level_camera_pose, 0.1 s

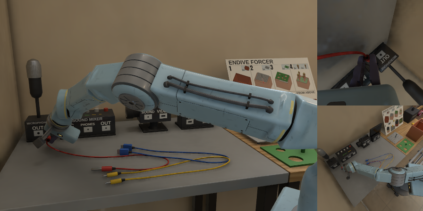R -365 330 900, -58 69 44, -81 -55 -19, 12. Camera 372, 0 24 97, 100 0 0
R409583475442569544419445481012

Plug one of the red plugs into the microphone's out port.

R405583476435564542425436482000
